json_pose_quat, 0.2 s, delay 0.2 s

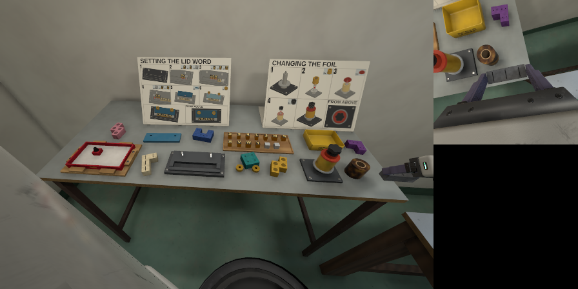R 771 -287 109, 47 21 -86, 42 -91 1, 82. Base. Camera 241 41 509, 62 36 -70, 50 -87 0
{"arm": {"position": [0.771, -0.287, 0.109], "rotation": [0.055, -0.941, -0.209, -0.260], "gripper": 0.082}, "base": [0.000, 0.000, 0.000]}

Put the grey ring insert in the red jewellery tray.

{"arm": {"position": [0.706, -0.267, 0.144], "rotation": [0.082, -0.911, -0.317, -0.253], "gripper": 0.078}}
